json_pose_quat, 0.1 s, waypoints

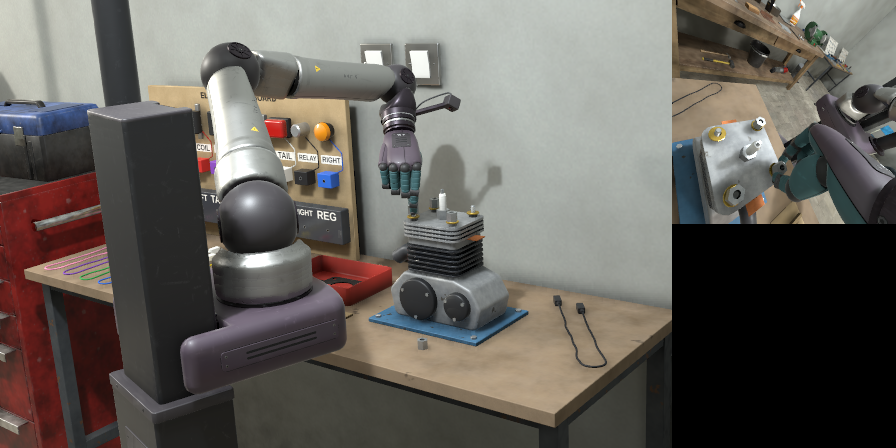R 468 185 1022, 0 0 -100, -58 -82 0, 5, tips 15 33 124, 16 60 125, 7 45 62, -10 43 56, -22 42 51. Base. Camera -523 -1169 1451, 50 82 -26, 84 -54 -7
{"arm": {"position": [0.468, 0.185, 1.022], "rotation": [0.002, 0.953, -0.302, 0.002], "gripper": 0.005, "thumb": [0.015, 0.033, 0.124], "index": [0.016, 0.060, 0.125], "middle": [0.007, 0.045, 0.062], "ring": [-0.010, 0.043, 0.056], "little": [-0.022, 0.042, 0.051]}, "base": [0.000, 0.000, 0.000]}

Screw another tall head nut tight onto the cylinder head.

{"arm": {"position": [0.468, 0.184, 1.022], "rotation": [0.000, 0.953, -0.302, -0.002], "gripper": 0.000, "thumb": [0.016, 0.038, 0.123], "index": [0.016, 0.056, 0.124], "middle": [0.007, 0.045, 0.063], "little": [-0.021, 0.041, 0.051]}, "base": [0.000, 0.001, 0.000]}
